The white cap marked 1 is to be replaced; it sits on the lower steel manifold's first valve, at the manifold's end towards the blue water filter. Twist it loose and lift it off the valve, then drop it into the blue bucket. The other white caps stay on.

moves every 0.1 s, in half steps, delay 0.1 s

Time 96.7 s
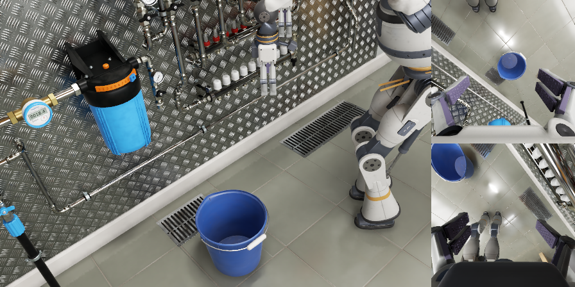C540 R548672606500600500509500600120e586578650 L527676522500600500491500400120e572569512

hold
R508506494
R521514487
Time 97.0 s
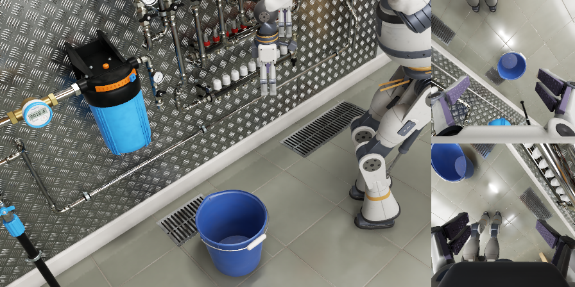C540 R548672606500600500509500600120e586578650 L527676522500600500491500400120e572569512

R537524475
R551534464
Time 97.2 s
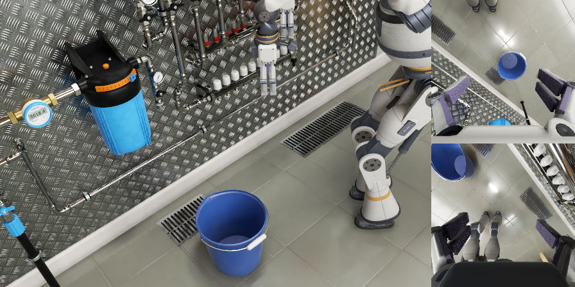C540 R550673604500600500509500600120e585578649 L527676522500600500491500400120e572569512

R564542457
R570546453e478494453
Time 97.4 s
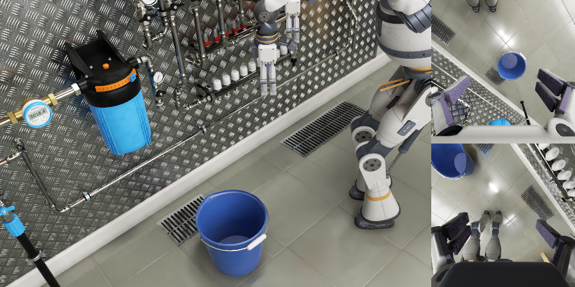C540 R556677601500600500509500600120e584577646 L527676522500600500491500400120e572569512

R570546453e474498447
R568544455e474498441
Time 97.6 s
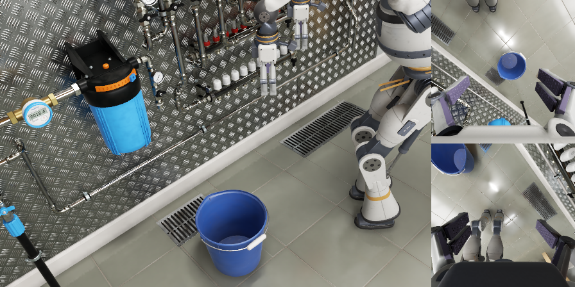C540 R563681596499600501509499600120e582576641 L527676522500600500491500400120e572569512

R558538460e476500441
R547530470
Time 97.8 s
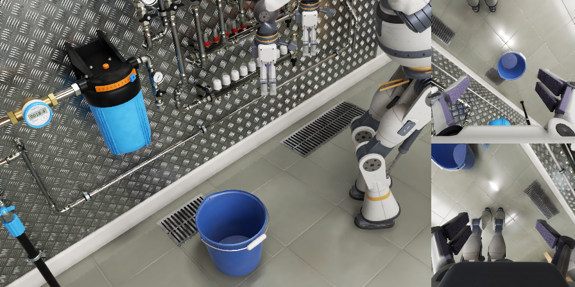C540 R569686592499600501509499600120e580576635 L527676522500600500491500400120e572569512

R529518481
R514510491
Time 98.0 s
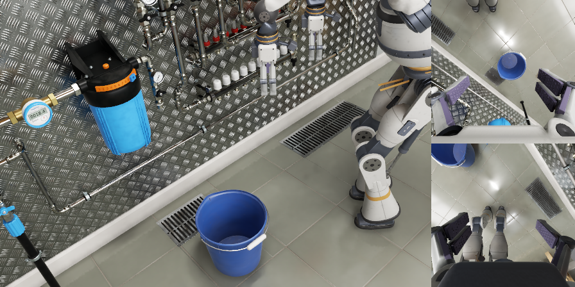C540 R573688589500600501509499600120e578576629 L527676522500600500491500400120e572569512

hold
hold
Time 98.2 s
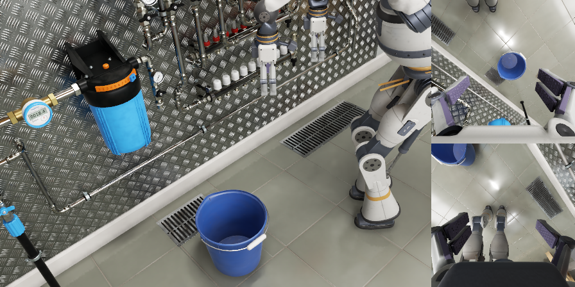C540 R574689588500600500509500600120e577576627 L527676522500600500491500400120e572569512

hold
R500504500 L500504500
R502512500500500498500e499502484 L500516500500500498500e496512502
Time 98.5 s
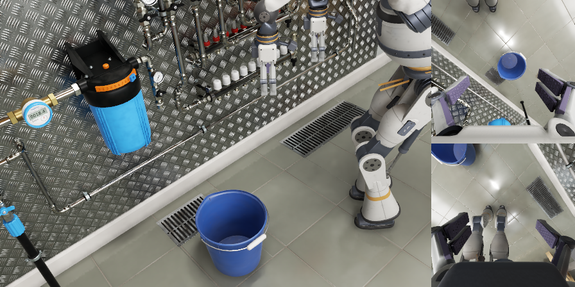C540 R574689588500600500509500600120e577576627 L527676522500600500491500400120e572569512

R502524500e499506472 L502528500e492524502
R502536500500500498500e497514468 L502540500e490534502
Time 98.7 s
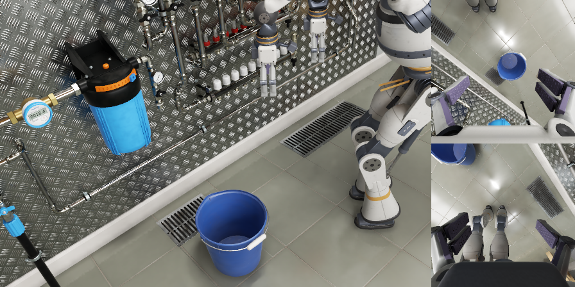C540 R575691588501600500509500600120e577577626 L527678522501600500491500400120e571570512

R500540500e499522468 L500540500500500500500e494536502
R500548500e497528466 L500548500e492542502
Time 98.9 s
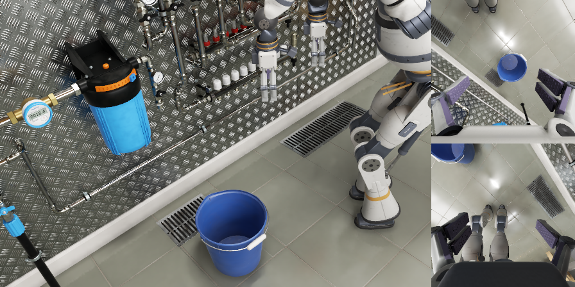C540 R575695588501600500509500600120e576578623 L527682522501600500491500400120e570573512

R500558500e498534456 L500556500e490548504
R500558500e500536454 L502562500500500498500e486552503
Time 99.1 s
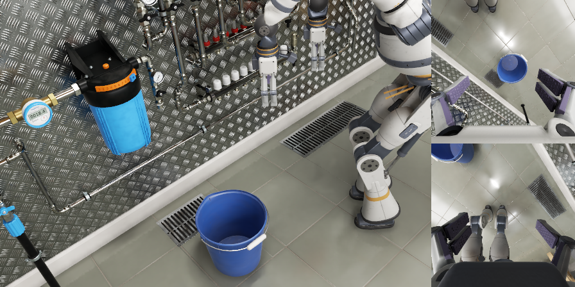C540 R575700588501600500509500600120e576581620 L527687522501600500491500400120e569577512

R500550502e501534466 L504566500500500496500e484556501
R500544500e501536482 L506568500498500494500e480558501
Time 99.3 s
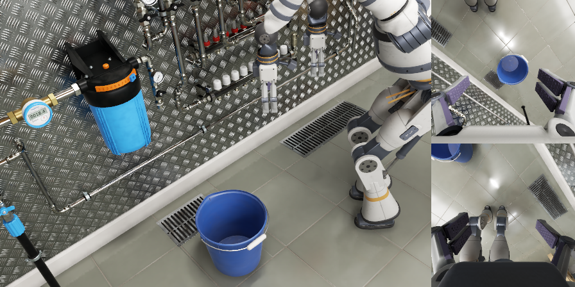C540 R575706588501600500509500600120e575585615 L527694522502600500491500400120e568582512

R500542500e498540494 L508570498498500492500e478560501
R500542500e494544508 L508566498500500492500e482558501
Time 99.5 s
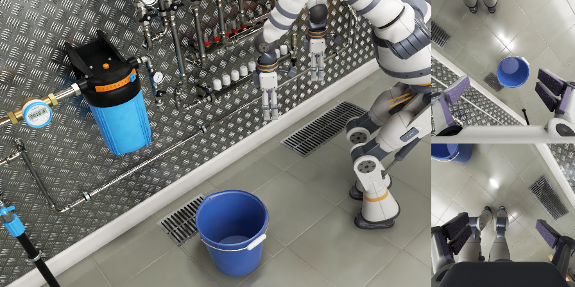C540 R575710588501600500509500600120e576588613 L528700522505600499491500400120e566588513

R498544500e489550518 L508566498500500492500e482558501
R498546500e483556523 L508568500500500494500e482560501
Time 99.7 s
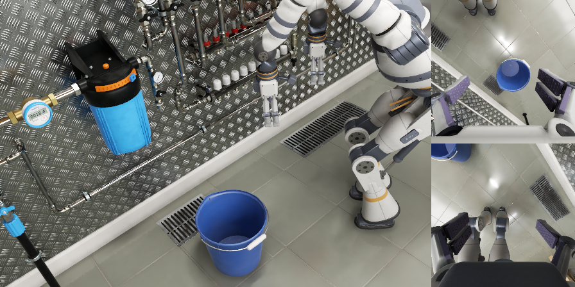C540 R575714588501600500509500600120e575592613 L529707521507600500491500400120e564594513

R498544500e483556523 L508564500498500494500e482556501
R500542500e485552521 L508558500498500494500e484552501
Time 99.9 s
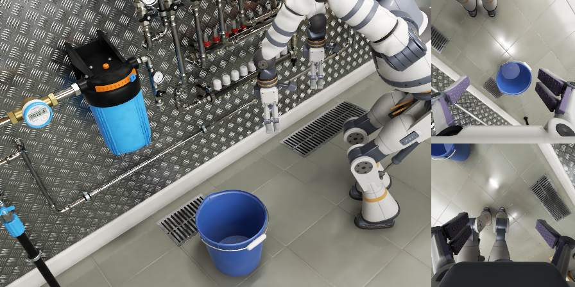C540 R575718588501600500509500600120e574598615 L530714521509600499491500400120e562600513

R500542500e487552518 L506554500500500494500e486550501
R500544500e485554515 L504558498500500494500e486554501
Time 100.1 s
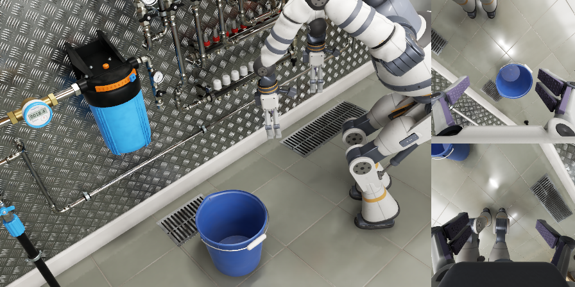C540 R575723588501600500509500600120e572603617 L530719522512599499491500400120e561605513

R500548500e483556515 L506564498500500494500e484556503
R500550500e481558515 L506566498498500494500e482558503
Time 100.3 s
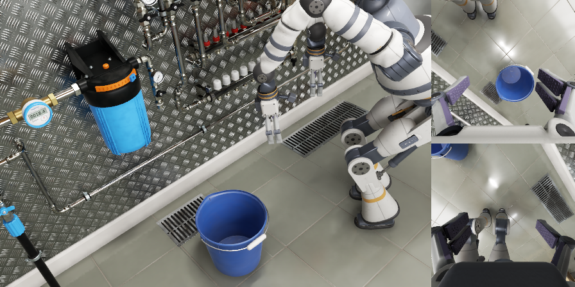C540 R575727588501600500509500600120e571608619 L531725521514599499491500400120e559610513

R498546500e485554515 L506560500e484554501
R498544500e487554516 L504556500498500496500e486552501
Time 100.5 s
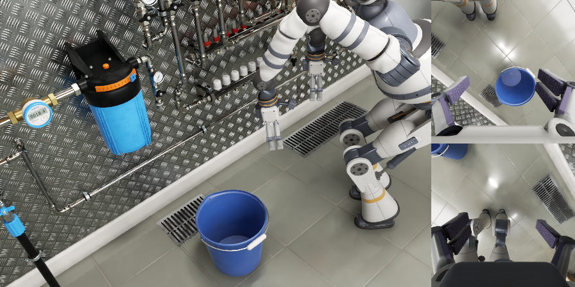C540 R575732588501600500509500600120e569614620 L531731521516599499491500400120e558616513

R500548500e483558515 L504564500500500494500e482560501
R500552500e481562513 L504568500500500492500e478564503
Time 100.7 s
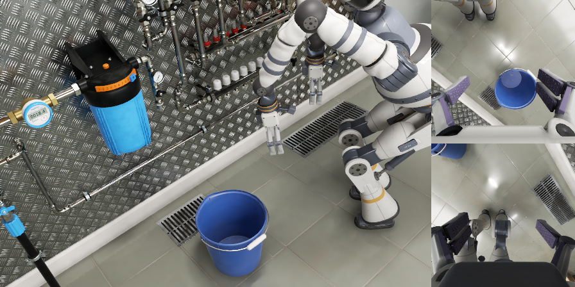C540 R574736588501600500509500600120e568619622 L532737521517599498491500400120e556621513

R500552500500500498500e482560511 L504566498500500494500e480562501
R502554500500500496500e480562507 L504566498498500494500e480560501
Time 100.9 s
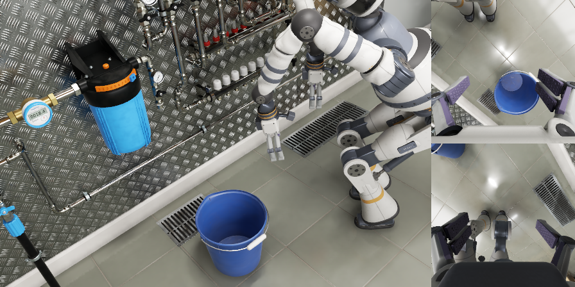C540 R574741588501600500509500600120e566625623 L532744521520598498491500400120e554627514

R504556500500500494500e480560503 L504566500498500494500e480560501
R502554500498500494500e482558503 L504562500500500494500e482558501
